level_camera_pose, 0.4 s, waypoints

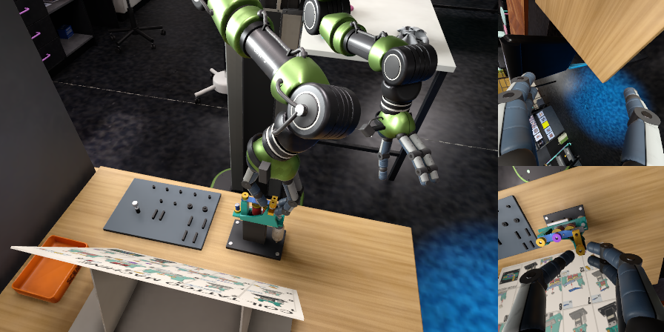R 47 491 378, 5 100 -2, 92 -5 -39, 18, tips 0 -18 146, 12 17 147, -12 17 147. L 343 525 480, 20 72 -66, -21 69 69, 126, tips 0 75 145, 12 -74 147, -12 -74 147. Base. Camera 1533, 1 72 69, 100 -1 0
R512623344505600498592495461018t500500500i500500500m500500500 L586631370520572434479569569126t500500500i500500500m500500500 B500500500

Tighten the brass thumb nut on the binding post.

R513623344505600501599495512019
